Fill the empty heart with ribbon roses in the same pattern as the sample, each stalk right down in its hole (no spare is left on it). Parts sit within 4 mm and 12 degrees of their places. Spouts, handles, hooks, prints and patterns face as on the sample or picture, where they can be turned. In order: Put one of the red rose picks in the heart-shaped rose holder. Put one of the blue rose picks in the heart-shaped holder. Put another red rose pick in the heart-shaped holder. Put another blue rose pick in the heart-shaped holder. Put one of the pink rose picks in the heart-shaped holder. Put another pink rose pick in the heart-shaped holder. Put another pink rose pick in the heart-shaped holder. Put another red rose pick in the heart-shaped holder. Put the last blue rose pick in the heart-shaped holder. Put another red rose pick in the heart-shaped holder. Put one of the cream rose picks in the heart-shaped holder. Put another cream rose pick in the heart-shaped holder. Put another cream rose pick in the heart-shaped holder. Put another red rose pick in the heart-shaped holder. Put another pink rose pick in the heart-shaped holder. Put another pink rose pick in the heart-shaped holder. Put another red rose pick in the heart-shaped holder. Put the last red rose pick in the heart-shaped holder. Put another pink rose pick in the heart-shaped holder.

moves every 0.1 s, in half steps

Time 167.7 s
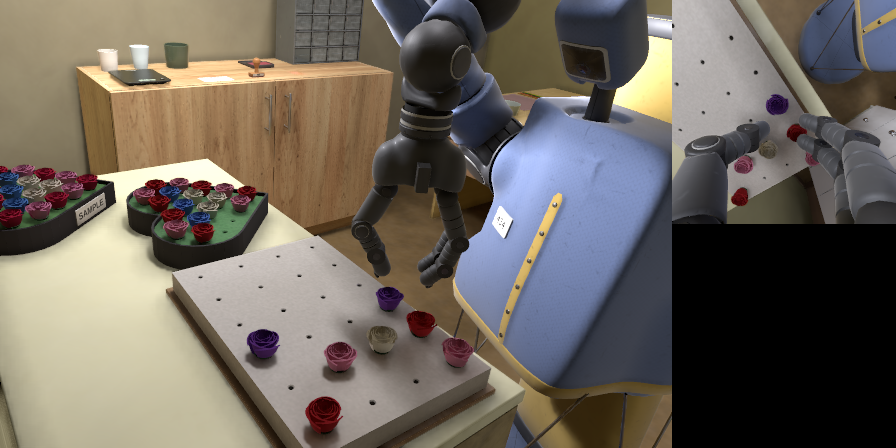C526 R532587402501600500600499493037t500470677i515529678m485529678e508478509

R533532457498518499500
R518528478498518499500
R508516491
hold
R503498500
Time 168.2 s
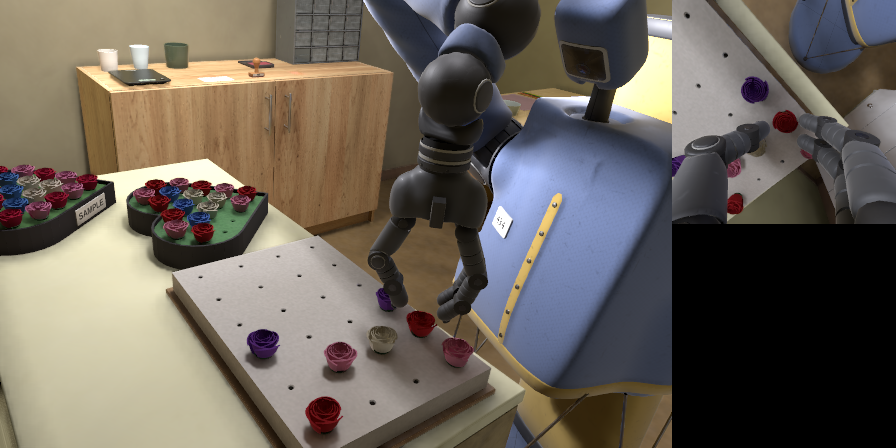C526 R536593395502600500598498481037t500470677i515529678m485529678e506482501

hold
R503500500
R503510500
R502520501
R502526501
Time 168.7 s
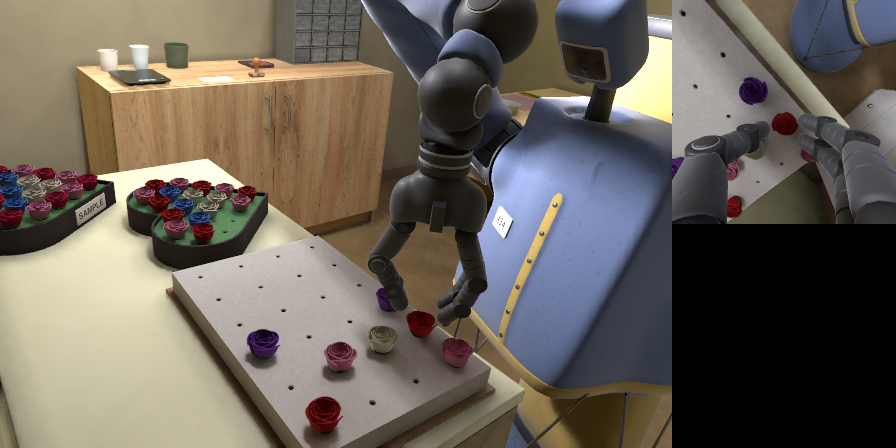C526 R536595396502600499598498482037t500470677i515529678m485529678e504483500

R503526500500502500500
R501520498
R501512498
R503506500
hold
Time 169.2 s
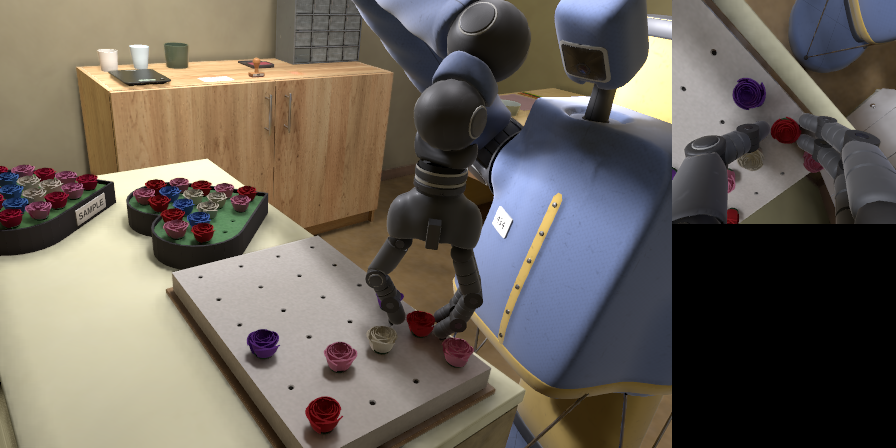C526 R536600396502600499598497481037t500470677i515529678m485529678e502486499

hold
hold
Rt500506500i500494500m500494500
hold
Rt500506500i500494500m500494500
Rt500502499i500499499m500498499
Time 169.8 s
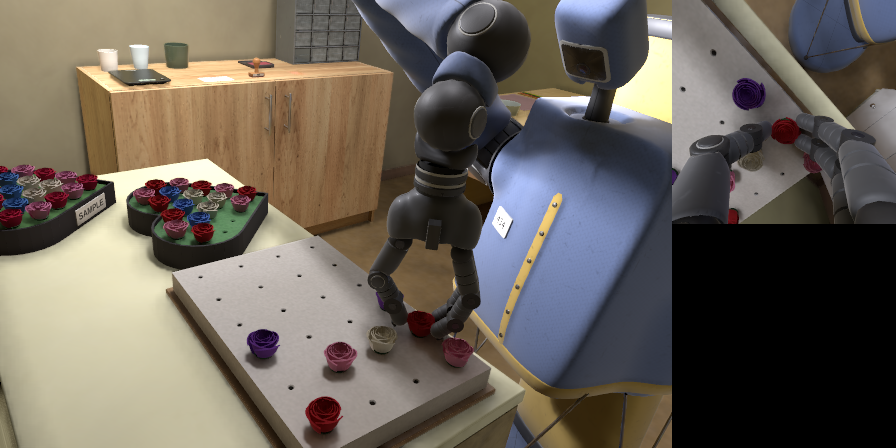C526 R536600396502600499598497481029t500474678i515525679m485525679e502486499

Rt500505498i500497499m500496499
Rt500508497i500495498m500494498
R501494498t500509497i500494498
R503482500t500509497i500493498m500493498
R503468500
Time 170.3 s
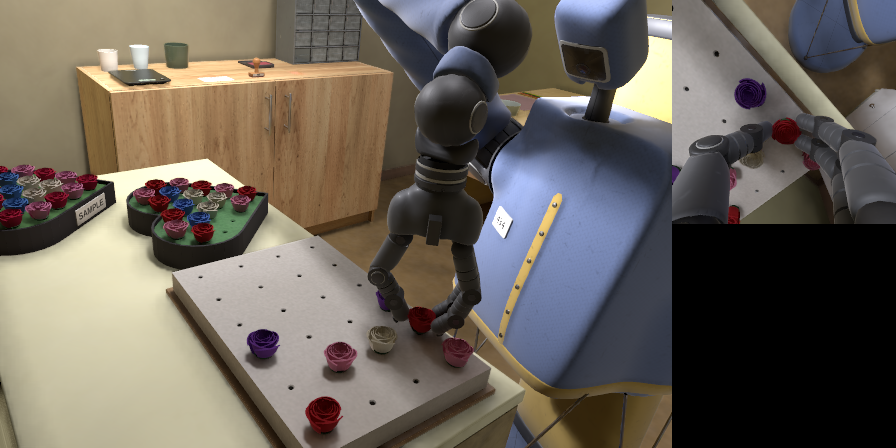C526 R536598396503600499598497481028t500475677i515524678m485525678e502485500

R504456498e521476512
R496444505499504502500
R484436516502510501500
R466438534500516500500
R447450552500518500500
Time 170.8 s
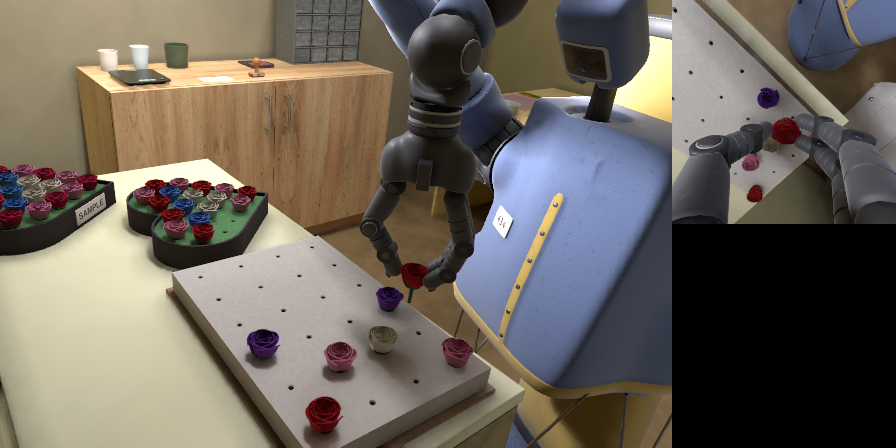C526 R531583401502600498596497472028t500475676i515524678m485525678e507479509

R435466566500518500500e493494580
R430482569502518501500
R430492569502518501500
R430498569502516501500
R429498571502516501500e489510574
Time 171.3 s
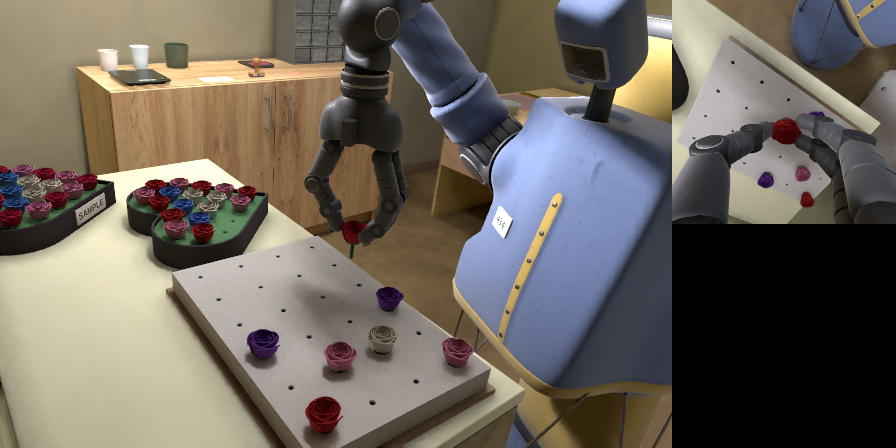C526 R511580421502600498590497457028t500475676i515524678m485525678e503480531

R430498572502518501500e494508573
R430498572502518501500e512494570
R429498571502518501500e526486566
R430496572502518501500e517494564
R430496572502518501500e504508561
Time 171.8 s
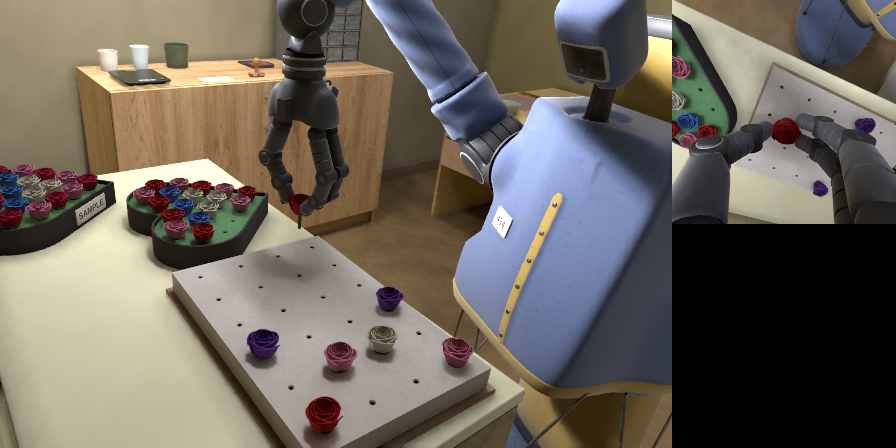C526 R491580441502600498582497442028t500475676i515524678m485525678e505479551

R429498571502516501500e500514557
R429498571502516501500e505510553
R430498569502518501500e524492546
R431498570502518501500e525490542
R435502566502518504500e508504540
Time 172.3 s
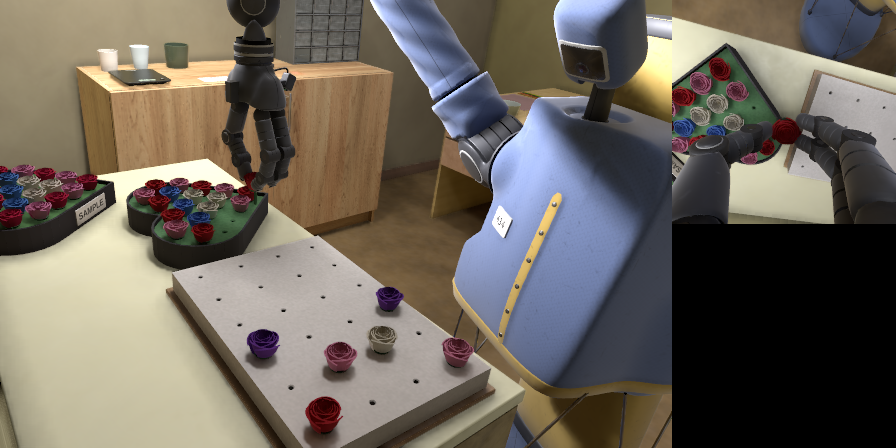C526 R472580461502600497571496430028t500475676i515524678m485525678e509480565

R439512561500518503500e495518537
R452520546502518501500
R471522528502516501500
R488516511502512501500
hold
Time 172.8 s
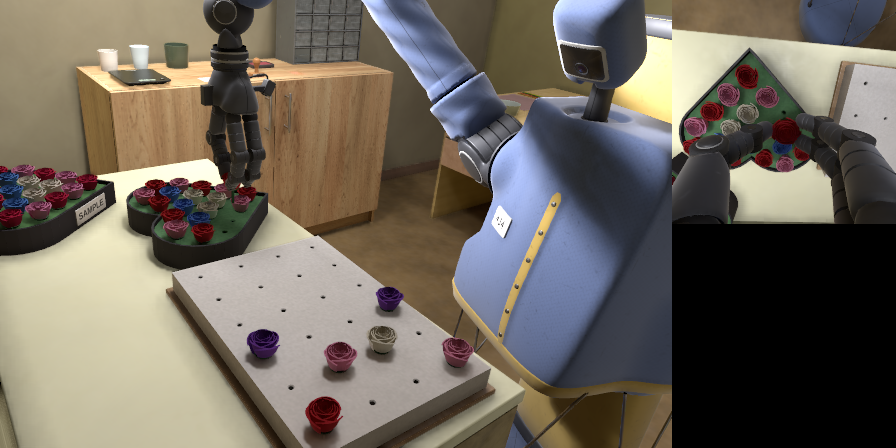C526 R462585470502600497561497421028t500475676i515524678m485525678e507485572

R503500500502502501500
hold
hold
R503516500499500502500
R503532500
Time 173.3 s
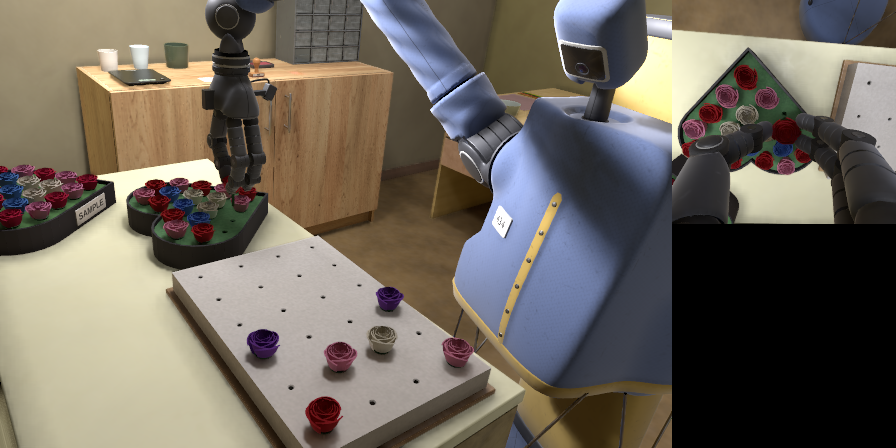C526 R463588470501600497560497420028t500475676i515524678m485525678e506485573

R501534498
R503526497
R504524498
R503524500e489512507
R500524500e491512505
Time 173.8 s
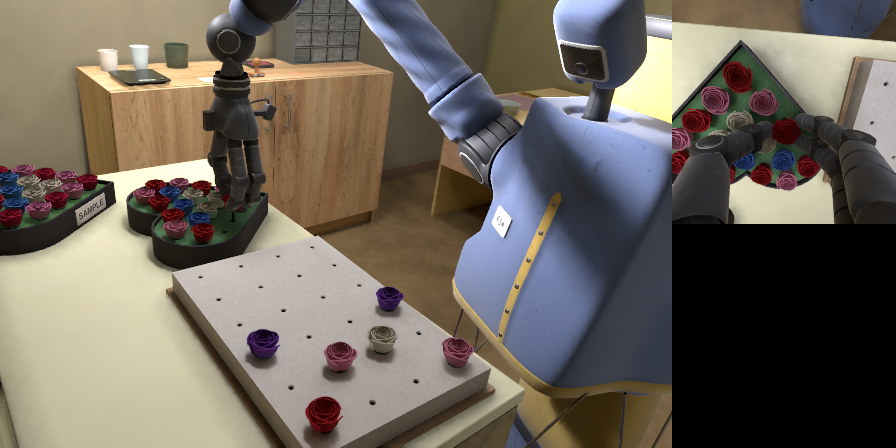C526 R462596470501600497560497420028t500475676i515524678m485525678e502489574

R501524498e489512504
R503520500
R503514500
hold
hold
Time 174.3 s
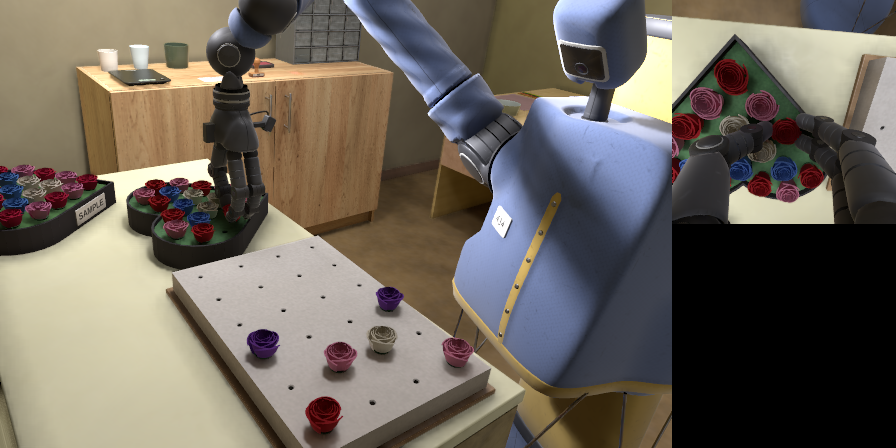C526 R462601470501600497560497420028t500475676i515524678m485525678e500491574

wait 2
Rt500506498i500495498m500494498
Rt500502500i500498500m500498500
Rt500499500i500501500m500501500
Rt500498500i500502500m500502500
Rt500497500i500503500m500504500
Ri500503500
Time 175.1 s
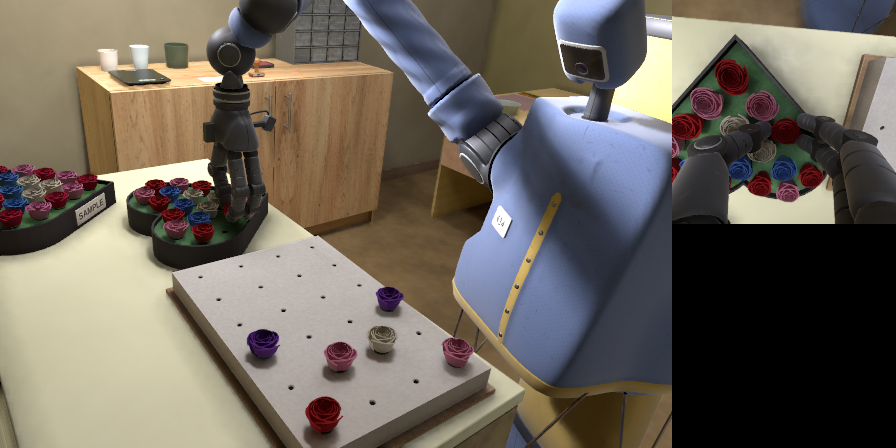C526 R462600471501600497560497420033t500472677i515527678m485527678e500491574

hold
hold
R501496498t500499500
R501490498
R503480500m500499500
